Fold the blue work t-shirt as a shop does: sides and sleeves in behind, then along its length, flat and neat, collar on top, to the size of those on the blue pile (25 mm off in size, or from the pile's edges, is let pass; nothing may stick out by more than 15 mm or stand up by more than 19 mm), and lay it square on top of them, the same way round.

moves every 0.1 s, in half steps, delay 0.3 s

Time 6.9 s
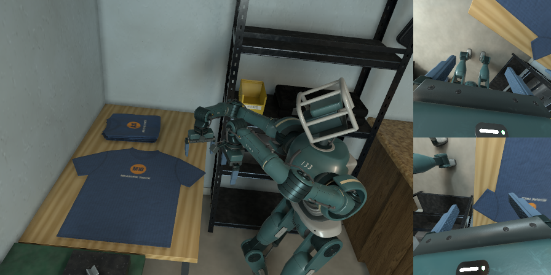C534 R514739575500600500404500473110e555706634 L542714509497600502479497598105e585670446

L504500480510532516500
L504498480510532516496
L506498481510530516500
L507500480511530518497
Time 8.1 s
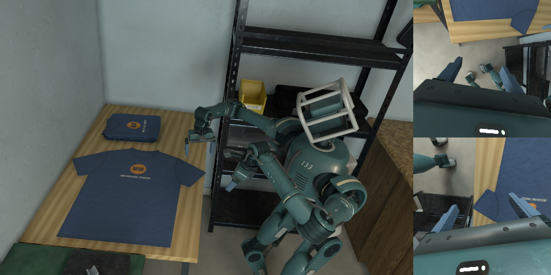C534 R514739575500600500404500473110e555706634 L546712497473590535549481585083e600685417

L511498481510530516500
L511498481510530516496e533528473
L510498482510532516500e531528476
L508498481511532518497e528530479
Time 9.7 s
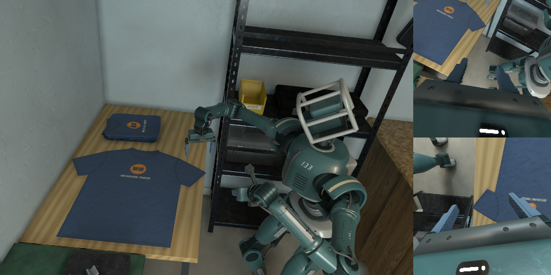C534 R514739575500600500404500473110e555707634 L554711483485564575598500520062e618707403

hold
B506497497
B515492492
B527486485
B537480480
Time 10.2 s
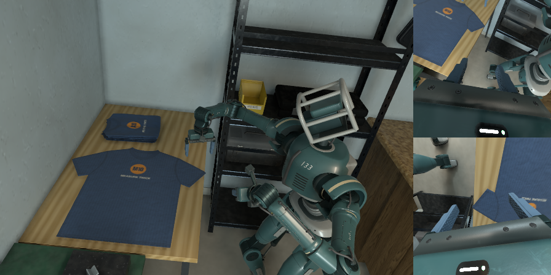C534 R514738575500600500404500473110e554707635 L553711483485564575598500519062e617707403

B546475475
B552472472
B557469469
B558468468
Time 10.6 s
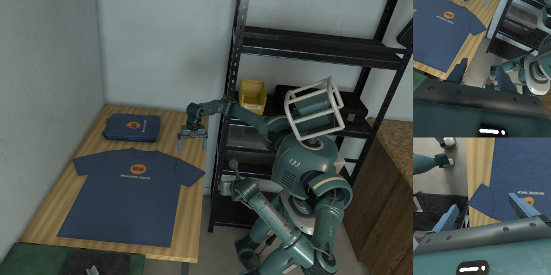C534 R500738586500600500402500478110e544707643 L535711492489564576599500514062e594707408

B558468468
R502500501 B555470469
B551472472
B544476476
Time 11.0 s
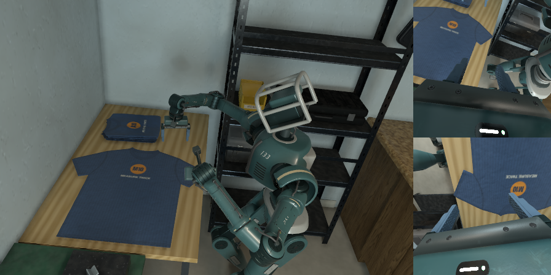C534 R476739608500600500401500489110e528707658 L500711511498564577600500503062e556707420

B536481480
B526487485
B515492491
hold
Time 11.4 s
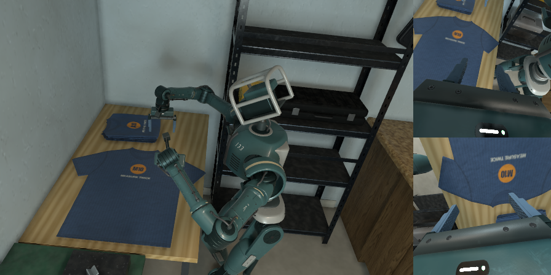C534 R463739623500600500400500495110e516707671 L481711524503564576600500497062e526707432

hold
B500500500
B503499499
B504498498
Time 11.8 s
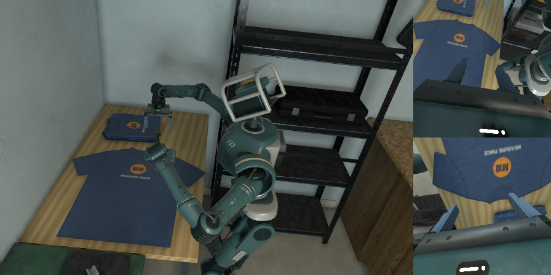C534 R460738626500600500400500496110e514707674 L477711528504564576600500495062e520707435

B505498498
B505497497
B506497497
B506497497
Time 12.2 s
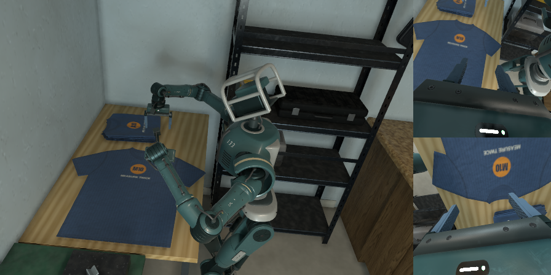C534 R459739627500600500400500497110e513707675 L475711529504564576600500495062e518707435

B507497497
B508496496
B508496495
B508495495
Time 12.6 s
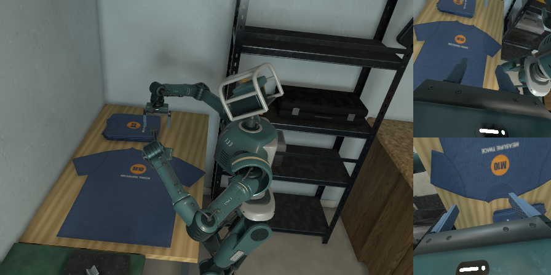C534 R457738630500600500400500498110e512707677 L472711531505564576600500494062e515707437

B509495495
B510495495
B510495495
B510495495
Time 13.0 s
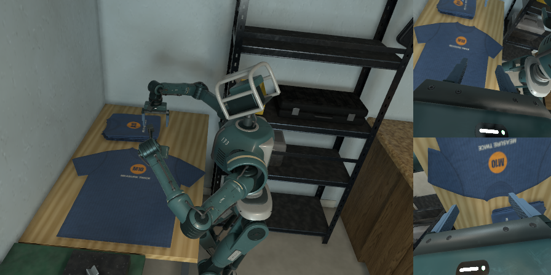C534 R455738633500600500400500499110e510707679 L469711534506564576600500493062e509707440

B509495495
B510495494
B510495494
B510495495
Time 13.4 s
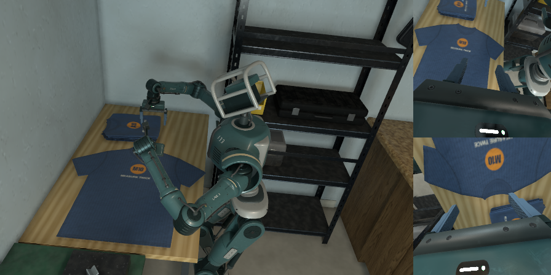C534 R451739637500600500400500501110e507707682 L464711538507564576600500491062e503707443

B509495495
B509495495
B509496495
B509496496
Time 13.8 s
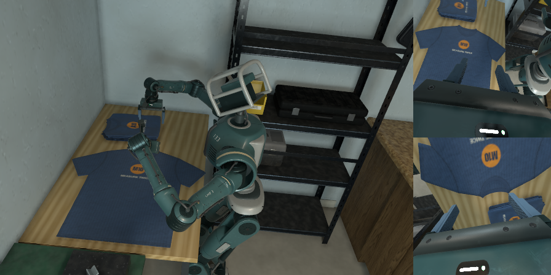C534 R448738641500600500400500502110e505707685 L459711542508564576599500489062e497707446

B508496496
B507496496
B507496496
B507496496
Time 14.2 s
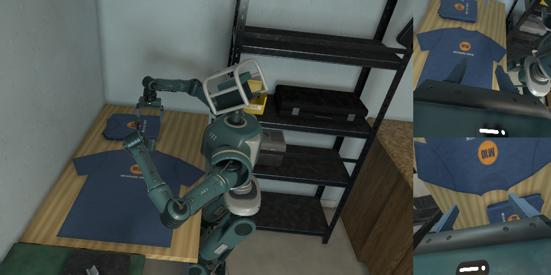C534 R446739644500600500400500503110e503707688 L456711544509564576599500488062e492707448

B506497497
B505498497
B504498498
B503498498
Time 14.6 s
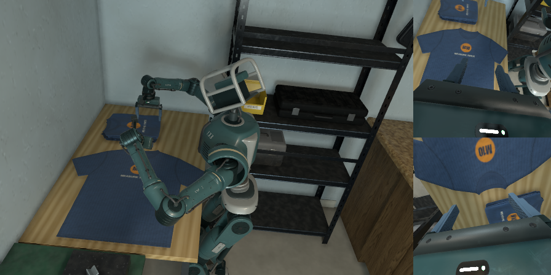C534 R444739647500600500400500505110e502707690 L453711547510564576599500487062e488707451

B502499499
B502499499
hold
hold
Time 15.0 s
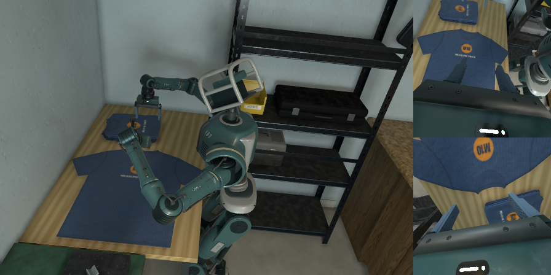C534 R443739648500600500400500505110e501707691 L451711549510564576599500487062e486707452

hold
hold
hold
hold
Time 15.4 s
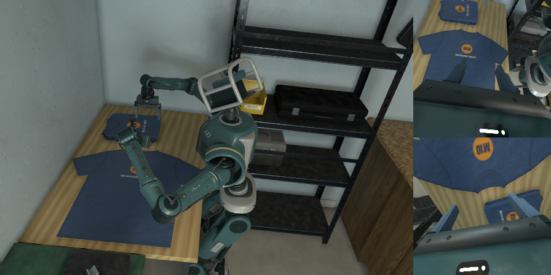C534 R443739649500600500400500505110e501707692 L451711549510564576599500486062e486707452

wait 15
R507510501500500500496 L502516489494500500497
R514520502500500500490 L505534475489500501500
R520530501 L507554464482498503500
R526536501500500500493 L509566455476498503500
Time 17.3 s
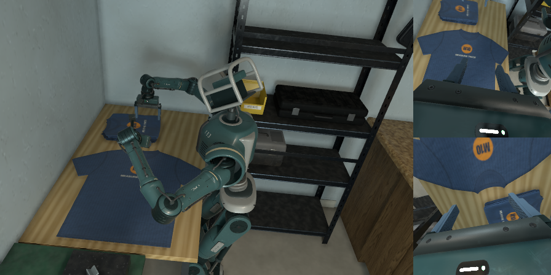C534 R444739649500600500400500505106e501707692 L451712548510565575599500486059e486707452

R531544500 L512576447472498502500
R534548503500500500492 L511582441472496502497
R534552503 L512586437469496502500
R536552502500502500492 L513588435468498504500e534500479
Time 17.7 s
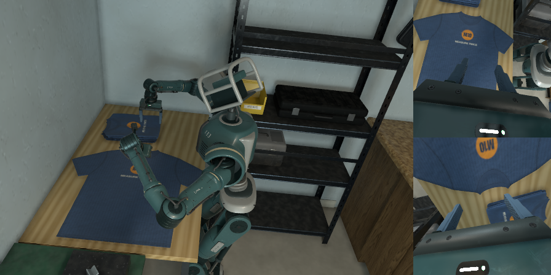C534 R449747649500600500400500505093e506709695 L453725539508577564599500488059e491709448

R536550502 L512586437468498504500
R534550503498500499492 L512586437469498502497
R534550503 L514586438469498502500
R536552502500500500493 L512586437469498502500
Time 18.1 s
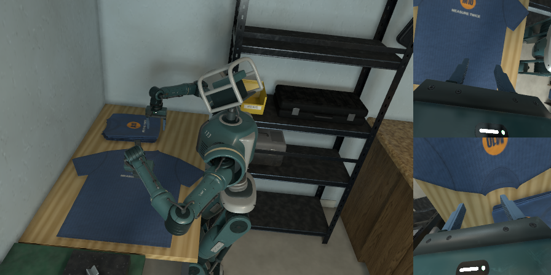C534 R456758650499600500400499506077e513712698 L456743526505589545599499490056e499710443

R536552502 L512584437468496504500
R534550503500500500492 L512582437468496504500
R534550503 L512584437469498502500
R534550503500500500496 L512582437470498504497
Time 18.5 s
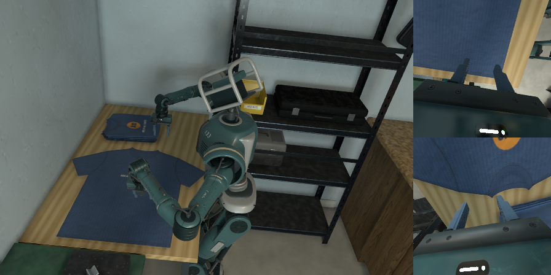C534 R464770650500600500400500506057e520714700 L459763511502598522600499492053e505713441

R528554501 L510578448476498503500
R520558501 L507576464482498503500
R510562501 L503572481
R504564501 L501568493
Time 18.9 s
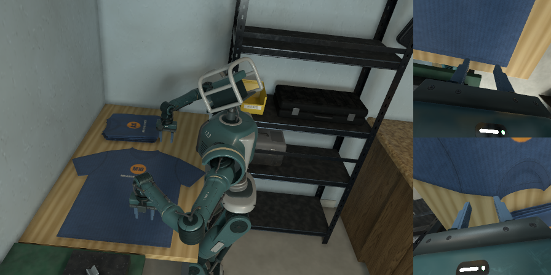C534 R470781651500600500400500506050e525716701 L462780499500600503600500493053e508715439

R500560500 L500560500
R500554500 L499554502e489512507
R500544500 L499544502e489508507
R500532500 L500532500
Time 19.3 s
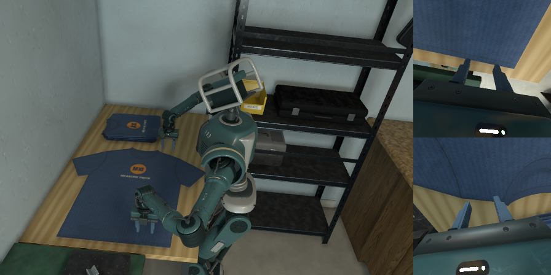C534 R471793651500600500400500506050e525719701 L462793498500600501600500494050e507719440

R500518500 L500518500498500499500
hold
hold
hold
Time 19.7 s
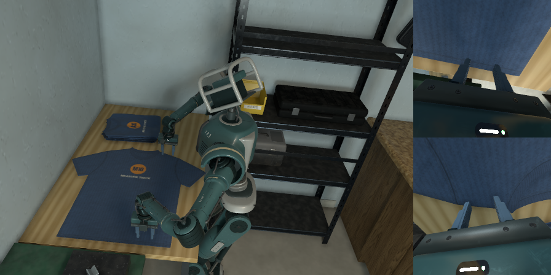C534 R471800651500600500400500506050e523721700 L462800498500600500600500494050e506721441

hold
R500506500 L500506500
R500514500 L500514503
R501518498 L500520503
R500518497 L500520503
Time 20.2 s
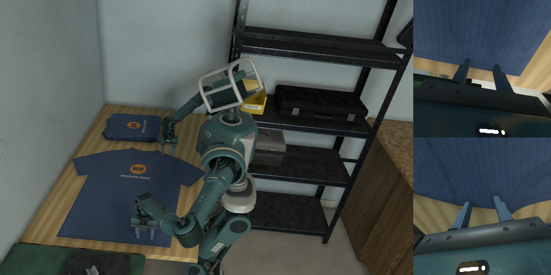C534 R471800651500600500400500506050e523721700 L462800498500600500600500494050e505721441

R500518497 L502518501
R498518499 L502516501
R500510500 L502510501
hold
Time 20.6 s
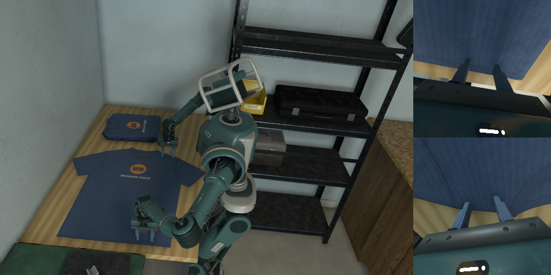C534 R471804650500600500400500506050e522723699 L462804498501600500600499494050e504723442

L499502502
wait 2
R500512500e493498499 L499504502
R500516500 L499508502
hold
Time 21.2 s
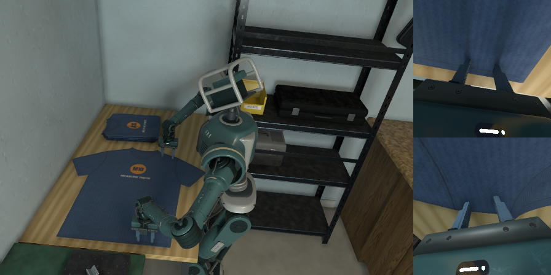C534 R471805650499600500400499506050e522723699 L462806498500600500600500494050e504723442

hold
L500508500500500500500
hold
R500510500 L499506502
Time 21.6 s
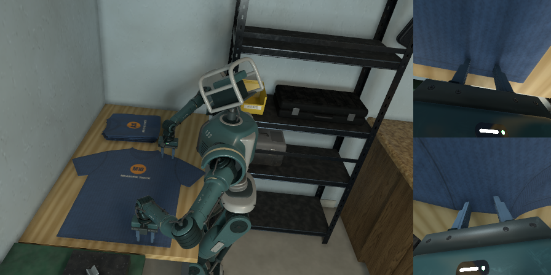C534 R471805650499600500400499506050e522722699 L462806498500600500600500494050e504724442

R500506500500502497493 L499504502500500500492
R497504500 L497504500
R497504500498500499492 L494504500500500500490
R496504502 L493504499
R496504502501500498494 L492504501500500500493
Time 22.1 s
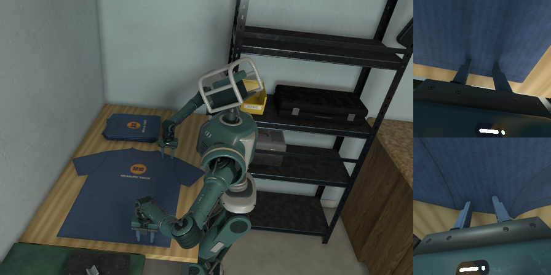C534 R470805650500600500400500507038e521722699 L462806498500600500600500494038e504724442

R493504502 L492504501
R493504502501500498494 L492504501500500500494
R492504501 L492504501
R493504502500500500493 L492504501500500500493
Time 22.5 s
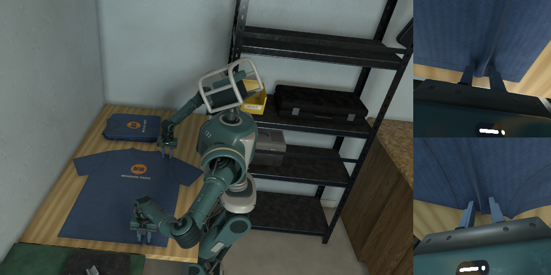C534 R469805650500600500400500506026e521723699 L461806499500600500600500494026e503724443

R492504501 L490504499
R494504500500500500494 L491504498499500502494
R493504502 L491504498
R493504502500500497496 L493504499500500500495
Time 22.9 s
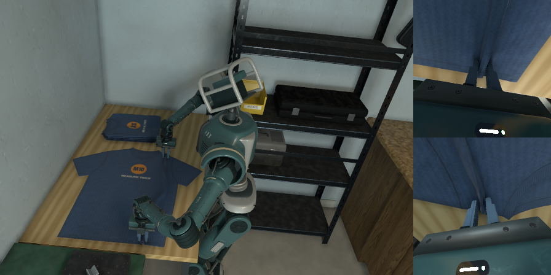C534 R468805650499600500400499506017e520723699 L459806499501600500600499494018e502724443

R493504502 L492504501
R493504502500500500495 L490504499
R492504501 L490504499
R492504501 L492504501500500500495
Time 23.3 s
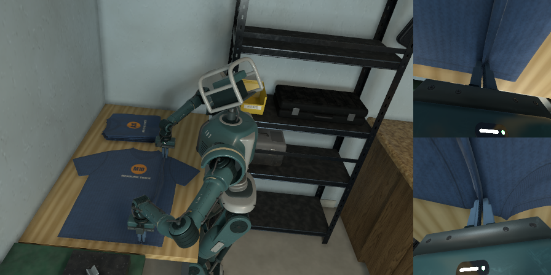C534 R467805650500600500400500506006e519723698 L458806499500600500600500494006e502724444

hold
R496504502 L496504499
hold
hold
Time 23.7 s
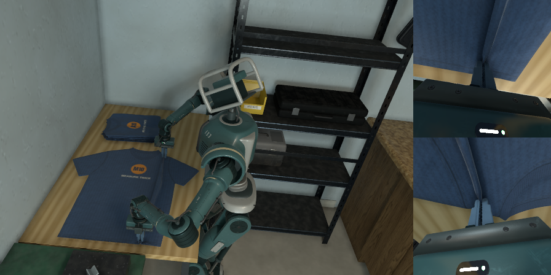C534 R466805650500600500400500506003e518724698 L457806499501600500600500494003e501725444

L497504500
R499502502 L497500500
R496494502 L496492499
R492482503 L493482499
R487470502 L487470500
R485464503 L483464501
R476464503 L476462500
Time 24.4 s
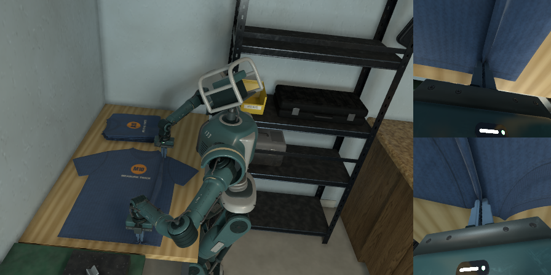C534 R465804651500600500400500506003e518723698 L456805499500600500600500494003e501724444

R468464504 L470462501
R465464504 L467464501
R465462504 L465464501
R465462504 L465462501e482488508
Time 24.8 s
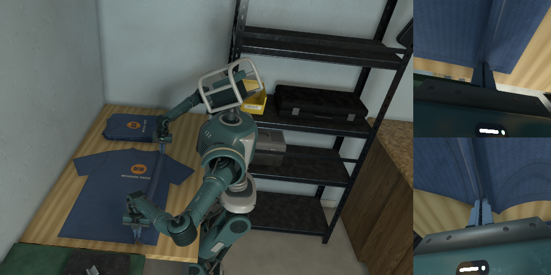C534 R461796651500600500400500506003e517721698 L452797499500600500600500494003e499722444

R468466504 L467464501e482486508
R470468504 L470466501e482484508
R473472503 L475472502e486490507
R479478503 L480478502
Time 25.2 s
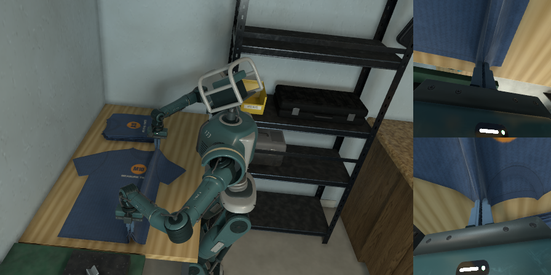C534 R454788652500600500400500506003e513720697 L445789499500600500600500493003e496720446

R486484501 L487484500
L493492499
hold
L500500500
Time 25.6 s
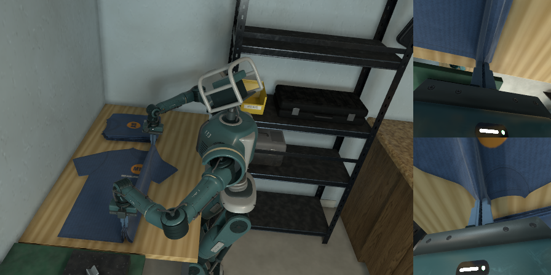C534 R448782652500600500400500506003e510719696 L439784499500600500600500494003e493718448

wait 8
R499498502 L498498499
R490490502 L490490499
R480482502 L480482502
R469472502 L470472504
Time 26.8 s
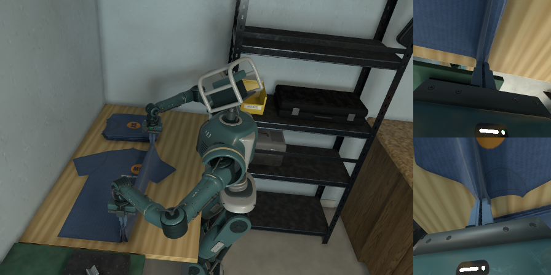C534 R448782652500600500400500506003e510719696 L439783499500600500600500494003e493718448

R462464504 L463464503
R454456505 L456456502
R451454505 L452452504
R449452504 L451452505
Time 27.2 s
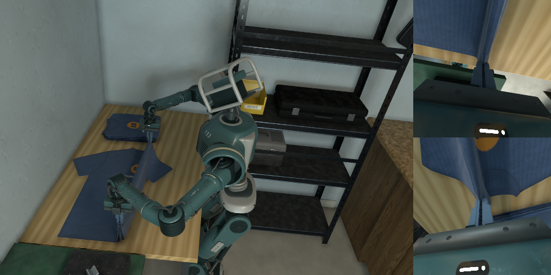C534 R442776653500600500400500506003e506718694 L433778499500600500600500494003e490717450

R449452504 L451452502
R449452504 L451450502
R448452505502500501500 L451450502
R448452505 L449450504
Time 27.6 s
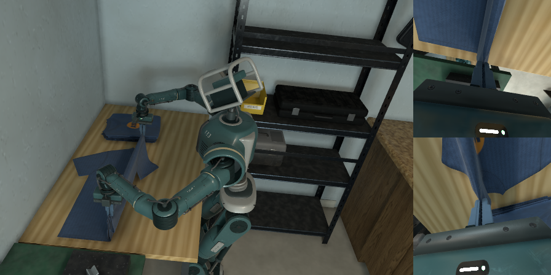C534 R432767654500600499400500506003e498716690 L423768500500600500600500493003e483714455

R451452505 L451452502
R451450505 L452452504
R451452505 L452452504
R454456505 L455454503
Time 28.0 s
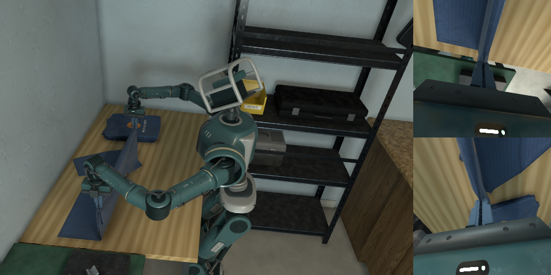C534 R420755654500600500400500506003e490712683 L411756501500600500600500494003e476711462

R458460503 L459460502
R466468503 L467468501
R473476503 L475476502
R486486504 L486486501
